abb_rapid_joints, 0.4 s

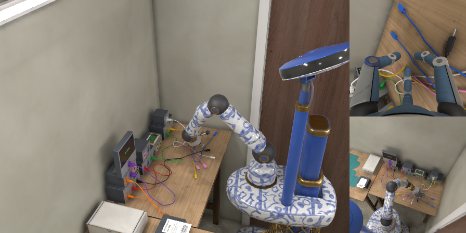R joints -2 37 -20 117 -65 39 -43, 441 -287 884, -5 -74 -68, 6 67 -74, 35, tips 0 -26 146, 21 12 147, -22 13 147. Torso joints 507. Base. Camera 140 1453 2189, 20 -82 -54, -98 -21 -4
MoveAbsJ [-1.9,36.6,-19.8,116.9,-65.1,39.3,-42.7], vmax, fine, tool0;
g_MoveTo 34.8;
Set_thumb [0.0,-26.0,146.3];
Set_index [21.3,12.2,146.8];
Set_middle [-22.2,12.9,146.7];
Set_torso [506.6];
Set_base [0.0,0.0,0.0];

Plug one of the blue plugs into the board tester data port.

MoveAbsJ [0.0,32.1,-23.2,122.0,-69.3,36.7,-42.8], vmax, fine, tool0;
g_MoveTo 22.5;
Set_thumb [0.0,-21.1,145.8];
Set_index [16.1,9.6,145.8];
Set_middle [-17.4,9.7,145.7];
Set_base [0.2,0.0,0.0];
